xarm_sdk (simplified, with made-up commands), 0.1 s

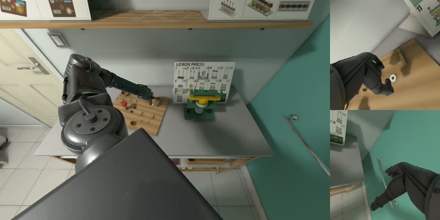R 521 -229 406, 0 0 -100, 100 0 0, 81, tips 13 -10 103, 18 89 104, 3 90 105, -11 90 102, -24 88 86. L 400 537 48, 0 0 -100, -70 -71 0, 19, tips 13 -18 90, 14 -62 91, 5 -36 63, -8 -34 55, -18 -33 50. Base. Head 48 52. Camera 104 57 661, 41 46 -79, 74 -67 0
right.set_servo_cartesian([520.6, -228.6, 405.9, -179.9, 0.0, 90.0])
right.set_gripper_position(850)
right.move_thumb(12.5, -10.4, 103.3)
right.move_index(17.8, 89.0, 104.3)
right.move_middle(3.3, 89.6, 105.3)
right.move_ring(-10.6, 89.9, 102.2)
right.move_little(-23.7, 87.8, 85.8)
left.set_servo_cartesian([400.0, 537.0, 48.0, 179.8, -0.1, -44.6])
left.set_gripper_position(198)
left.move_thumb(13.4, -17.5, 90.4)
left.move_index(14.0, -61.5, 91.4)
left.move_middle(5.4, -36.2, 62.6)
left.move_ring(-8.4, -33.6, 55.3)
left.move_little(-18.2, -32.8, 49.9)
base.move(0.0, 0.0, 0.0)
head.move(48.0, 52.0)

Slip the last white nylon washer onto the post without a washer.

right.set_servo_cartesian([519.8, -228.6, 406.0, -179.9, 0.0, 90.0])
left.set_servo_cartesian([399.9, 536.4, 44.7, 179.8, -0.2, -44.0])
left.set_gripper_position(196)
left.move_thumb(13.6, -18.0, 90.4)
left.move_middle(5.5, -36.2, 61.9)
left.move_little(-17.8, -32.8, 49.4)
